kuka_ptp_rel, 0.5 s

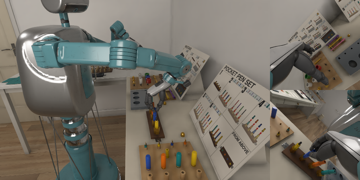R joints 99 24 -113 62 -57 106 31, 473 -228 96, -7 0 -100, -99 -8 7, 2, tips 16 37 124, 24 53 125, 6 55 125. L joints 51 48 -23 144 52 -115 56, 409 238 225, 0 0 -100, -100 0 0, 96, tips 15 12 123, 21 -106 124, 4 -106 125. Torso joints 286. Base. Camera 388 -909 492, 0 92 -40, 100 -3 -7

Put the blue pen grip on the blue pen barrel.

R: PTP_REL {A1 0.25, A2 19.53, A3 2.17, A4 14.67, A5 13.53, A6 -28.10, A7 42.52}
R: GRIP(0.0)
